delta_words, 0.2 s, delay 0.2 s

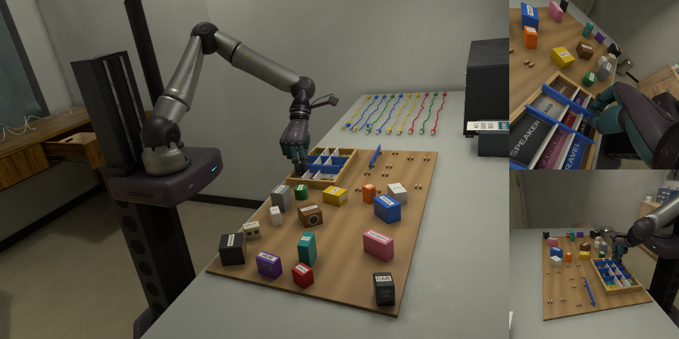R 69 466 1052, 1 100 -7, -46 -6 -89, 0, tips 15 40 124, 24 54 126, 7 53 125, -9 41 58, -20 38 57. Base. Camera 1300, -7 40 92, 99 17 0

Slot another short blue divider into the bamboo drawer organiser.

R down 6t502517493i498491496m499491495r500500500l501500500
